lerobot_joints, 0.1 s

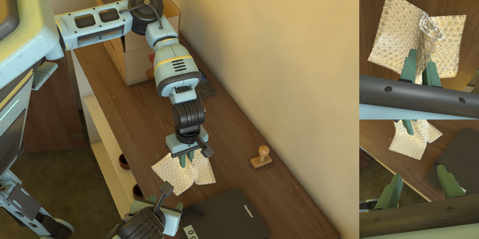R joints 83 18 -69 88 -91 56 -36, 500 92 938, -3 77 -64, 100 4 0, 60. L joints 119 50 -122 101 89 -63 6, 484 299 845, 0 0 -100, -70 -71 0, 11. Torso joints 444. Camera 699 -421 1840, -21 64 -73, 94 34 2
{"right_j1.pos": 83.5, "right_j2.pos": 17.9, "right_j3.pos": -68.7, "right_j4.pos": 88.2, "right_j5.pos": -91.1, "right_j6.pos": 56.2, "right_j7.pos": -35.6, "right_grip.pos": 55, "left_j1.pos": 119.3, "left_j2.pos": 49.7, "left_j3.pos": -122.1, "left_j4.pos": 101.2, "left_j5.pos": 89.5, "left_j6.pos": -63.2, "left_j7.pos": 5.7, "left_grip.pos": 10, "t1.pos": 444.3}

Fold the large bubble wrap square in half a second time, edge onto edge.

{"right_j1.pos": 83.5, "right_j2.pos": 17.9, "right_j3.pos": -68.7, "right_j4.pos": 88.2, "right_j5.pos": -91.1, "right_j6.pos": 56.3, "right_j7.pos": -35.5, "right_grip.pos": 55, "left_j1.pos": 121.1, "left_j2.pos": 50.6, "left_j3.pos": -121.2, "left_j4.pos": 102.4, "left_j5.pos": 90.5, "left_j6.pos": -65.4, "left_j7.pos": 5.6, "left_grip.pos": 5, "t1.pos": 444.4}
